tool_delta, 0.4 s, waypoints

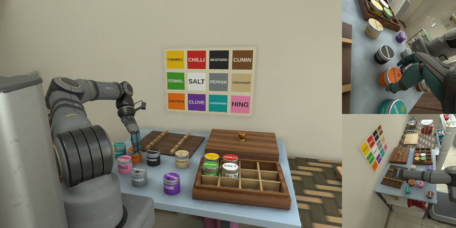R -145 416 920, 0 100 0, 33 0 -95, 59, tips 13 3 105, 18 74 105, 3 75 105. Base. Camera 478, -1 30 95, 100 3 0

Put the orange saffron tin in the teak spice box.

R499500514499500501471t500515499i499487499m500490499 B500500500
